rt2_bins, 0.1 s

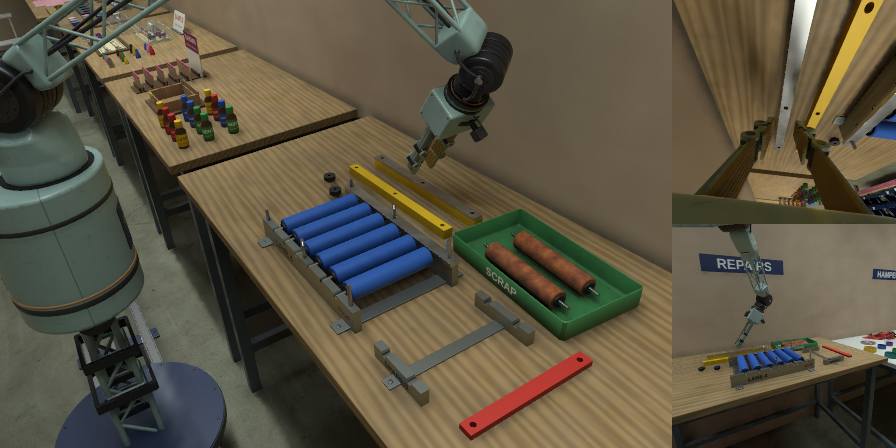R 811 -307 93, -1 57 -82, -100 -1 1, 40. Base. Camera 71 -1301 715, 37 76 -54, 86 -49 -10

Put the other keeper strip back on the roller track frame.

0 128 128 128 128 128 128 196 128 128 128
